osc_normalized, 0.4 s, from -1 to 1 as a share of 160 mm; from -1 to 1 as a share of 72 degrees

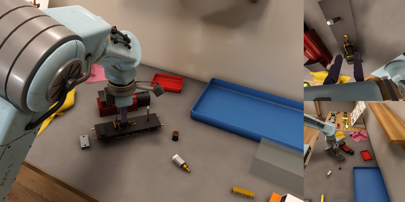R 506 -55 79, 0 0 -100, -70 -72 0, 30. Base. Camera 56 -373 563, 70 36 -62, 47 -88 2

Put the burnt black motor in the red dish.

[0.014, 0.011, -0.164, 0.000, 0.000, 0.000, 0.28, 0.000, 0.000, 0.000]
